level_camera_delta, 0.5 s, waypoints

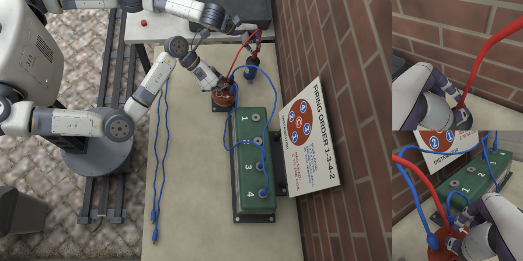R 73 869 526, 59 77 22, 35 0 -94, 2, tips 19 35 124, 19 58 125, 6 45 63, -10 43 56, -22 41 51. L 199 867 663, 40 78 -47, -76 0 -65, 2, tips 16 -34 124, 16 -57 125, 7 -45 63, -10 -43 56, -22 -41 51. Base. Camera 1031, -3 93 36, 100 3 0

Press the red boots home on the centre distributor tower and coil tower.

R502509501500500501507t500495500i498504500m500500500r499500500l500500500 L501515501500500501512t500508500i499491499m500501506r500503505l500502505 B500500500
